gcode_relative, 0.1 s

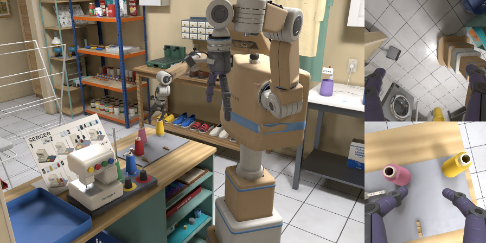R 343 -643 156, 18 -38 -91, -91 -42 0, 55, tips 0 -36 146, 0 36 147. L 328 460 614, 0 0 -100, 0 -100 0, 126, tips 0 75 146, 0 -74 147. Base. Camera 609 1259 906, -21 -91 -37, -97 23 -2

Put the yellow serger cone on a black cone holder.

T1 G91 G1 X-10.1 Y-22.2 Z-2.3 A0.0 B0.1 C-3.2 S55.0
